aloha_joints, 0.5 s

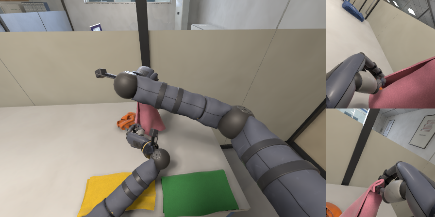R joints 84 -1 -73 84 10 -98 89, 651 84 1167, 57 4 -82, 78 -33 53, 0, tips 15 45 121, 20 60 126, 3 57 125, -13 51 122, -28 53 109. L joints 21 4 -46 98 -63 -93 155, 590 126 978, 98 5 -17, 5 -100 0, 0, tips 15 -44 123, 16 -56 125, 4 -54 124, -12 -51 122, -28 -53 110. Torso joints 713. Base. Head 0 38. Camera 137 0 1437, 79 0 -62, 0 -100 0
[0.374, 0.073, -0.801, 1.717, -1.104, -1.623, 2.698, 0.00, 0.015, -0.044, 0.123, 0.016, -0.056, 0.125, 0.004, -0.054, 0.124, -0.012, -0.051, 0.122, -0.028, -0.053, 0.110, 1.465, -0.023, -1.271, 1.462, 0.175, -1.712, 1.551, 0.00, 0.015, 0.045, 0.121, 0.020, 0.060, 0.126, 0.003, 0.057, 0.125, -0.013, 0.051, 0.122, -0.028, 0.053, 0.109, 0.713, 0.000, 0.000, 0.000, 0.001, 0.662]

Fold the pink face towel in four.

[0.369, 0.096, -0.798, 1.760, -1.074, -1.605, 2.655, 0.00, 0.019, -0.070, 0.109, 0.019, -0.038, 0.117, 0.004, -0.049, 0.121, -0.012, -0.051, 0.122, -0.028, -0.053, 0.110, 1.460, -0.006, -1.263, 1.482, 0.179, -1.705, 1.549, 0.00, 0.019, 0.067, 0.110, 0.020, 0.039, 0.118, 0.005, 0.048, 0.121, -0.013, 0.051, 0.122, -0.028, 0.053, 0.109, 0.713, 0.000, 0.000, 0.000, 0.001, 0.665]
